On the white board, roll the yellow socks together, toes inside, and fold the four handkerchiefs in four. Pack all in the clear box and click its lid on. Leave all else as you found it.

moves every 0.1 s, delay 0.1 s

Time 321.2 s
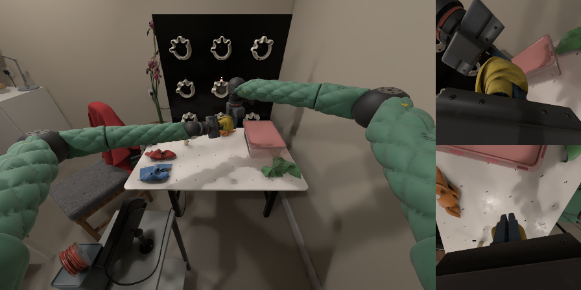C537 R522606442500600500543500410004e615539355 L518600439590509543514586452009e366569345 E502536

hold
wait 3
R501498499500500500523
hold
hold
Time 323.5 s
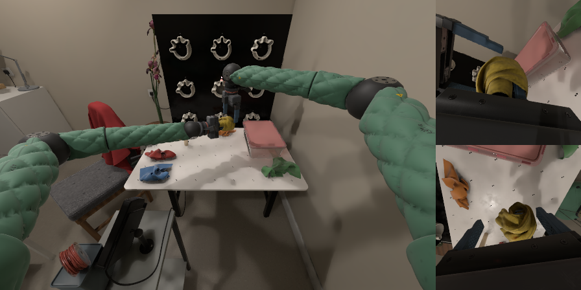C537 R514591444500600500543500410107e607532357 L518599440590509543500598480010e366571345 E502536

R486492490 L501500498508501504500
R491496492 L501499498507501503500
R497504495
R500511496 L502499499501500501500
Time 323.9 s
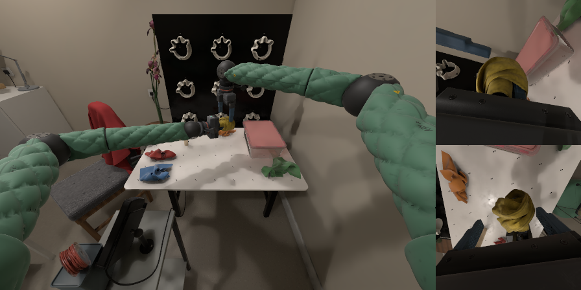C537 R510589442500600500543500410107e606532358 L518599439590508542496599488010e366571345 E502536

R502520497
R502524498
R502526498
R501524497
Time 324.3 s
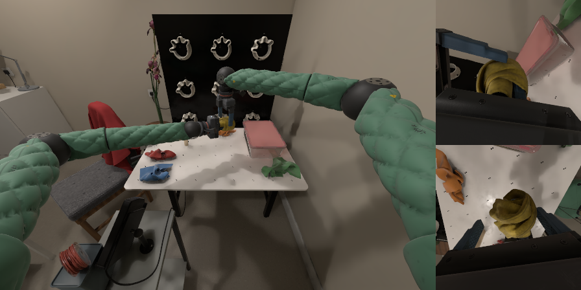C537 R510598441500600500543500410107e606536358 L518600439590509542496599489010e366571345 E502536

R502519497
R502511497501500500494
R503504496
R502500495500500500494
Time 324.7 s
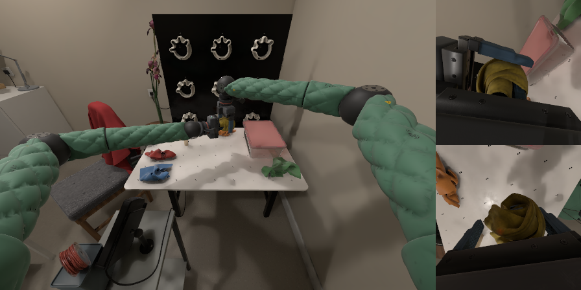C537 R510605440500600500543500410101e607539358 L518599439590509542496599489010e366571345 E502536

R503498494
R503499494500500500494
R503499494
R503498494500500501494
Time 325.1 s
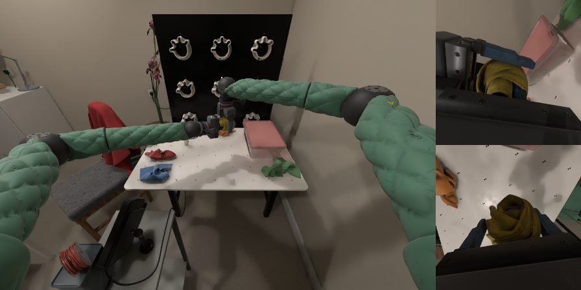C537 R511605438501600500543500410090e609539357 L518599439590509542496599489010e366571345 E502536

hold
R503498497500500500494
hold
R501499498500500500494
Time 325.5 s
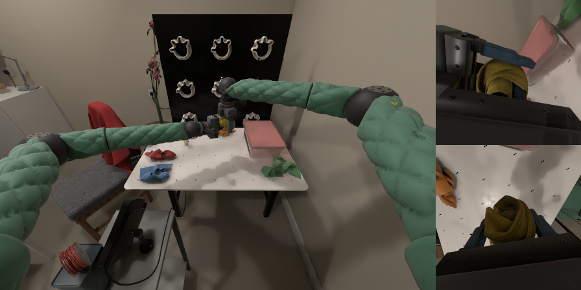C537 R512605437500600500543500410078e610539357 L518599439590509542496599489010e366571345 E502536

hold
R501499499500500500494
R501498499
R501498499500500500494
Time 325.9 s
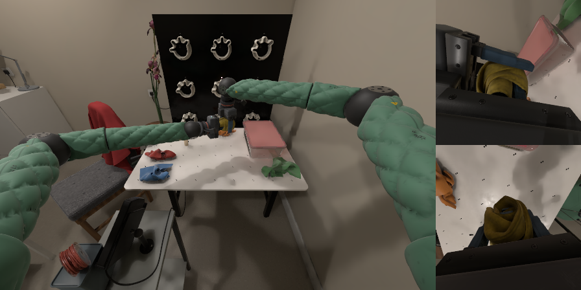C537 R512605437500600500543500410066e610539357 L518599439590509542496599489010e366571345 E502536

hold
R501498498500500500497
hold
L500499499
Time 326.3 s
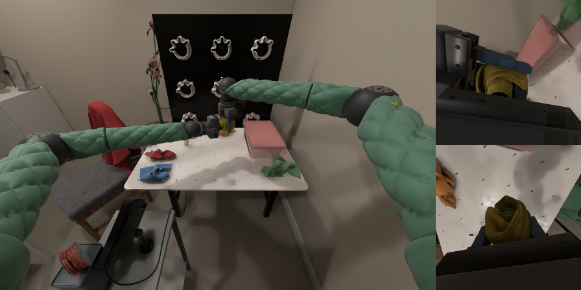C537 R512605437500600500543500410057e610539357 L518600439590509542496599489010e366571345 E502536

R501499499
hold
hold
hold
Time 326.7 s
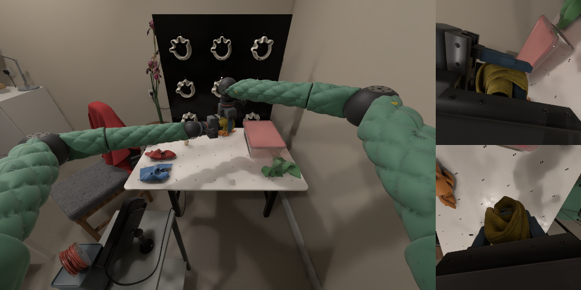C537 R512605437500600500543500410057e610539357 L518600440590509542496599489010e366571345 E502536

L502498498500500500506
hold
hold
L501499499
L501499499500500500506
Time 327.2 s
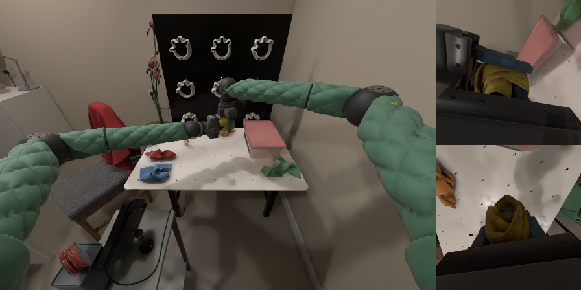C537 R512605437500600500543500410057e610539357 L518600440590509542496599489015e366571345 E502536

hold
L501498498500500500507
hold
hold
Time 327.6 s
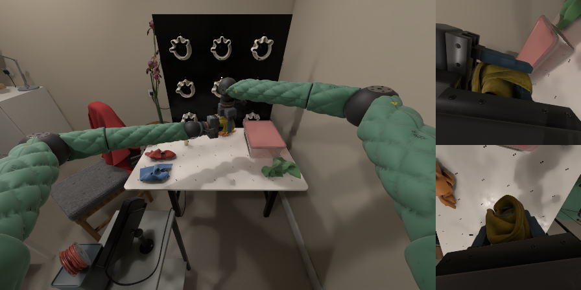C537 R512605437500600500543500410057e610539357 L518599439590509542496599488024e366571345 E502536

L501499499
L501499499500500500494
hold
hold
hold
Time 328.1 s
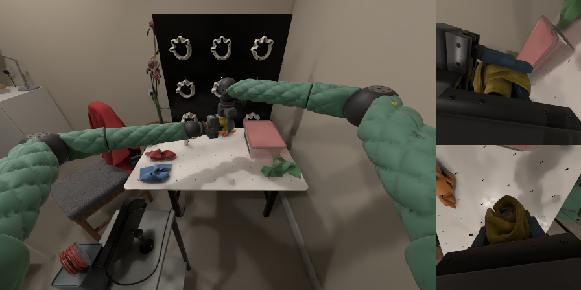C537 R512605437500600500543500410057e610539357 L518599440590509542496599488017e366571345 E502536

L501499498500500500494
hold
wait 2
L500498498
L498498497
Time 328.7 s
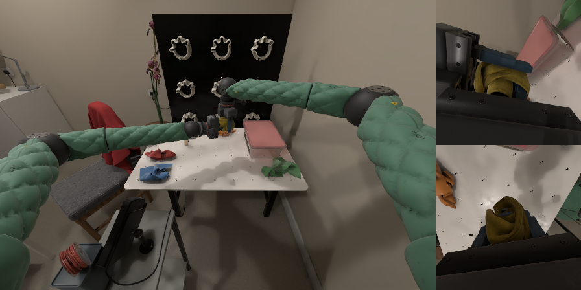C537 R512605437500600500543500410057e610539357 L518600439590509542496599488011e366571345 E502536

L496498496
L495498495
L495498496
L496498497
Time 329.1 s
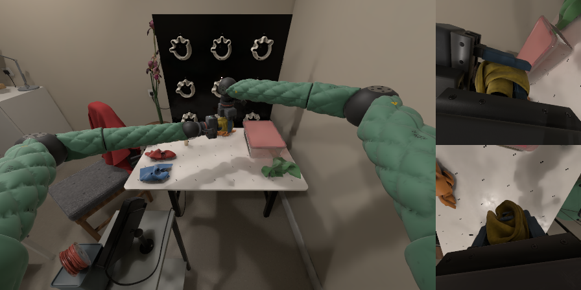C537 R512605437500600500543500410057e610539357 L516599438590509542496599488011e364570344 E502536

L497498497
hold
hold
hold
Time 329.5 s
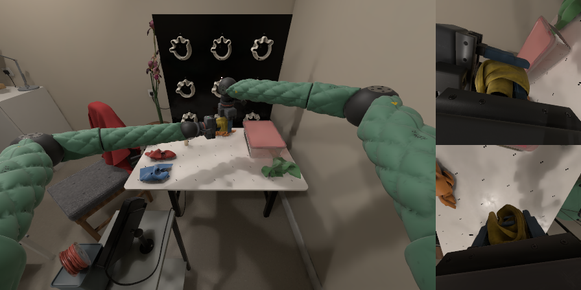C537 R512605437500600500543500410057e610539357 L515599438590509542496599488011e363570343 E502536

hold
R504500500
R508501501500500500503
R511503502
R511502502
R507501501
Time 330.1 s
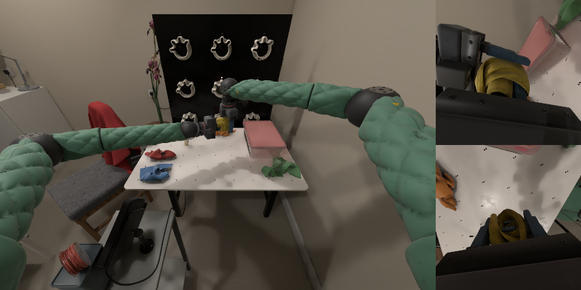C537 R515607438500600500543500410060e612540356 L515599438590509542496599488011e363570343 E502536

hold
hold
R501498499500500500495
hold
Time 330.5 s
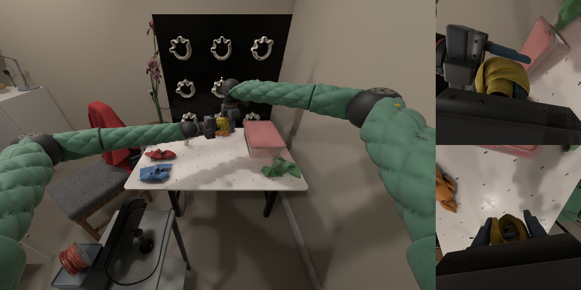C537 R516607439500600500543499410055e612540356 L515599438590509542496599488011e363570343 E502536

R501499499500500501495
hold
R501499499501500500495
hold
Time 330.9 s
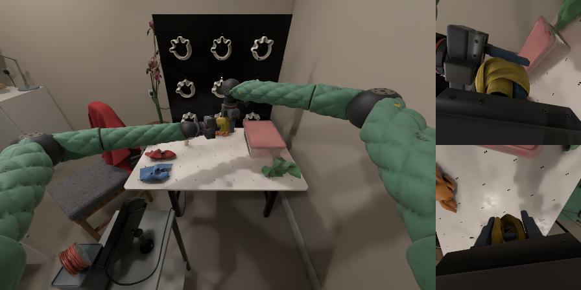C537 R516607439500600500543500410045e612540356 L515599438590509542496599488011e363570343 E502536

R501498498500500500495
R501498498
R501498499500500500495
hold
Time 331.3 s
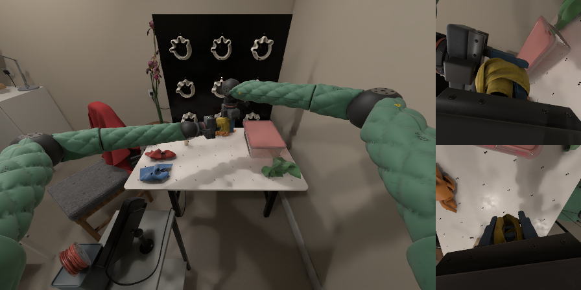C537 R516607439500600500543500410035e612540356 L515599438590509542496599488011e363570343 E502536

R501498499500500500495
hold
R501498499500501500495
hold
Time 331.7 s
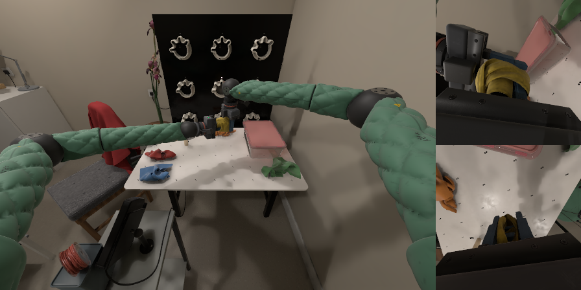C537 R516607439500600500543500410029e612540356 L515599438590509542496599488011e363570343 E502536

R501499499500500500495
hold
R500498499501500501495
hold
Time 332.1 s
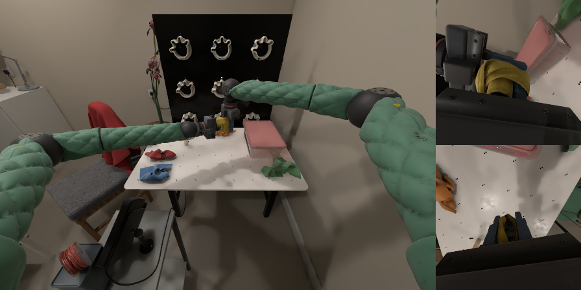C537 R516607439501600499543499410028e612540356 L515599438590509542496599489011e363570343 E502536

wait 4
L501499498
L500499498
L499498497
L497498496
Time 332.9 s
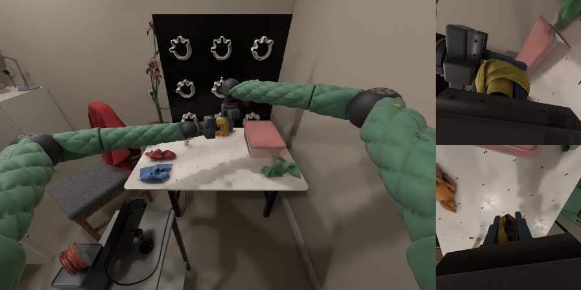C537 R516607439500600499543499410028e612540356 L514599438590509542495599489011e363570343 E502536

L497498496
L497498496
L497498496
R504499501 L496498496
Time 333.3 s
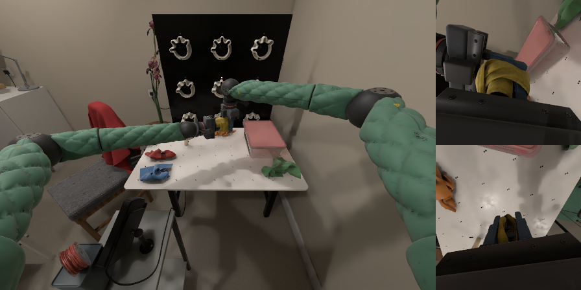C537 R515607438500600499543499410028e612540356 L514599437590509543495599489011e362570342 E502536

hold
hold
L497498496
L496498496
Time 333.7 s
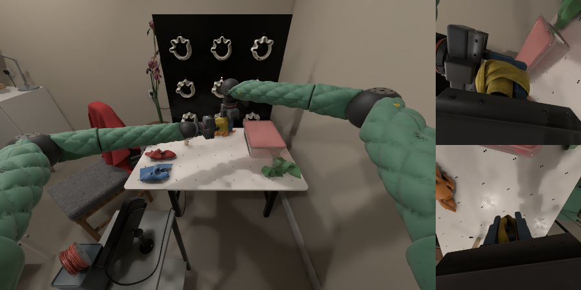C537 R515607438500600499543499410027e612540356 L513599437590509543495599489011e362570342 E502536

hold
R504499500501500500505
R501499499500500500505
hold
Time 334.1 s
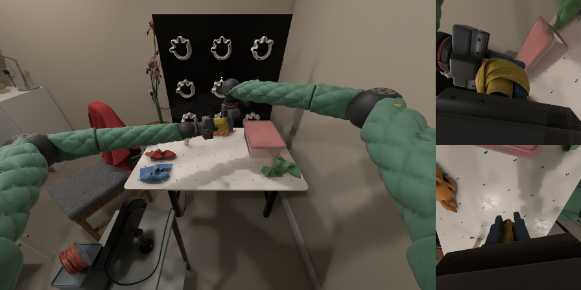C537 R516607439500600500543500410018e612540356 L512599437590509542496599488011e361569341 E502536

R501499499500500500505
hold
R501498498500500500496
hold
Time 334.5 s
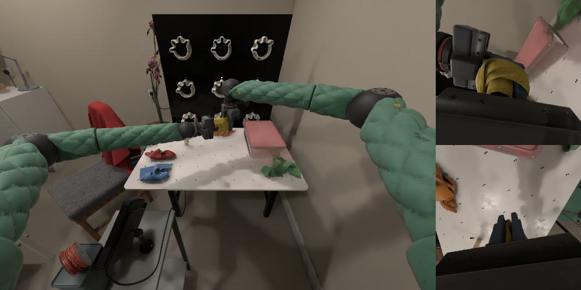C537 R516607439500600500543500410009e612540356 L512599437590509542496599488011e361569341 E502536

R501498499500500500497
hold
R501499499500500500497
hold
